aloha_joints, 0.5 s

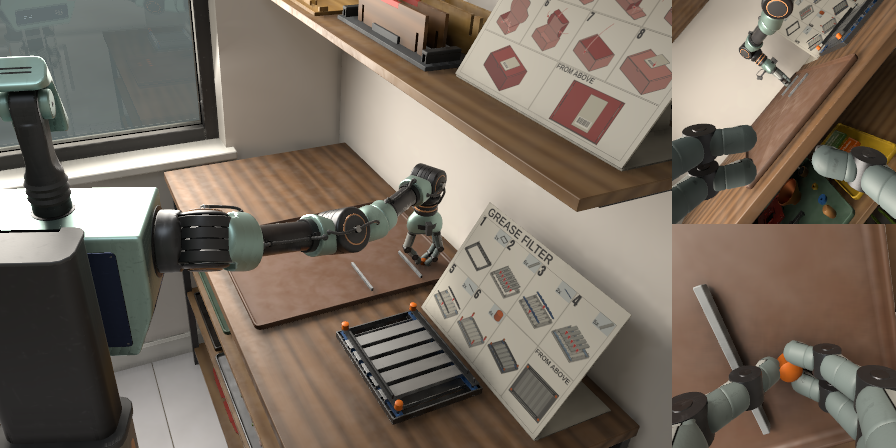R joints 52 53 31 28 -93 42, 459 -735 23, 0 -4 -100, 7 -100 4, 3, tips 0 -10 144, 12 8 146, -12 12 146. L joints -12 14 122 100 -80 -32, 355 46 113, 5 -100 -1, -63 -2 -78, 33, tips 0 26 129, 12 -24 130, -12 -24 130. Torso joints 663. Base. Camera -862 -387 974, 84 -8 -53, -7 -100 2
[-0.211, 0.244, 2.128, 1.748, -1.397, -0.557, 0.26, 0.000, 0.026, 0.129, 0.012, -0.024, 0.130, -0.012, -0.024, 0.130, 0.900, 0.933, 0.542, 0.497, -1.630, 0.731, 0.03, 0.000, -0.010, 0.144, 0.012, 0.008, 0.146, -0.012, 0.012, 0.146, 0.663, 0.000, 0.000, 0.000]

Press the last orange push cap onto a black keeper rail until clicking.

[-0.212, 0.244, 2.129, 1.748, -1.396, -0.558, 0.26, 0.000, 0.026, 0.129, 0.012, -0.024, 0.130, -0.012, -0.024, 0.130, 0.817, 0.996, 0.764, 0.600, -1.752, 0.741, 0.00, 0.000, 0.001, 0.139, 0.012, 0.001, 0.142, -0.012, 0.000, 0.141, 0.663, 0.000, 0.000, 0.000]
